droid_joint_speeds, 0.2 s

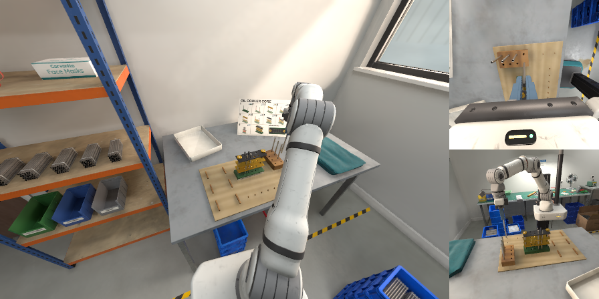R joints 33 40 62 0 78 -132, 608 -361 1105, 0 0 -100, -99 -14 0, 7. Torso joints 518. Base. Camera 7 131 1559, 75 -17 -64, -22 -98 0

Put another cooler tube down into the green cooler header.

[-0.22, -0.38, 0.27, 0.00, 0.11, 0.22, 1.00, 0.000, 0.000, 0.000, 0.00]
